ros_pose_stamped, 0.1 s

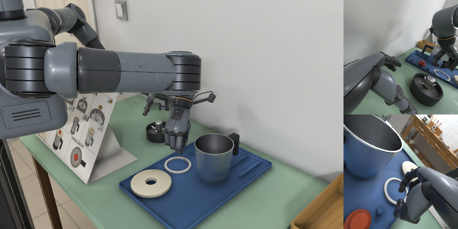R 452 -28 42, 1 -1 -100, -71 -71 0, 6, tips 18 30 107, 25 62 108, 6 44 74, -13 40 67. L 470 242 54, -28 -79 -55, -92 38 -8, 96, tips 17 13 122, 29 -106 123, 6 -107 125, -13 -40 66. Base. Camera 140 -845 618, 29 84 -45, 94 -35 -4
right_pose: {position: {x: 0.4520, y: -0.0284, z: 0.0420}, orientation: {x: 0.924, y: -0.382, z: 0.004, w: 0.003}}
right_gripper: {position: 0.0059}
right_thumb: {thumb_x: 0.0176, thumb_y: 0.0302, thumb_z: 0.1070}
right_index: {index_x: 0.0253, index_y: 0.0617, index_z: 0.1085}
right_middle: {middle_x: 0.0056, middle_y: 0.0435, middle_z: 0.0744}
right_ring: {ring_x: -0.0131, ring_y: 0.0402, ring_z: 0.0667}
left_pose: {position: {x: 0.4699, y: 0.2421, z: 0.0542}, orientation: {x: 0.472, y: -0.743, z: 0.294, w: 0.373}}
left_gripper: {position: 0.0960}
left_thumb: {thumb_x: 0.0171, thumb_y: 0.0127, thumb_z: 0.1219}
left_index: {index_x: 0.0291, index_y: -0.1061, index_z: 0.1231}
left_middle: {middle_x: 0.0056, middle_y: -0.1068, middle_z: 0.1250}
left_ring: {ring_x: -0.0131, ring_y: -0.0403, ring_z: 0.0663}
base: {forward: 0.0000, left: 0.0000, turn_left: 0.000}

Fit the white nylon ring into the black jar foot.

right_gripper: {position: 0.0088}
right_thumb: {thumb_x: 0.0175, thumb_y: 0.0283, thumb_z: 0.1077}
right_index: {index_x: 0.0255, index_y: 0.0637, index_z: 0.1095}
right_middle: {middle_x: 0.0056, middle_y: 0.0441, middle_z: 0.0751}
right_ring: {ring_x: -0.0131, ring_y: 0.0403, ring_z: 0.0676}
left_pose: {position: {x: 0.4699, y: 0.2422, z: 0.0542}, orientation: {x: 0.472, y: -0.743, z: 0.294, w: 0.373}}
left_thumb: {thumb_x: 0.0164, thumb_y: 0.0129, thumb_z: 0.1218}
left_index: {index_x: 0.0293, index_y: -0.1066, index_z: 0.1231}
left_middle: {middle_x: 0.0056, middle_y: -0.1064, middle_z: 0.1249}
left_ring: {ring_x: -0.0133, ring_y: -0.0406, ring_z: 0.0662}
base: {forward: 0.0001, left: 0.0000, turn_left: 0.000}
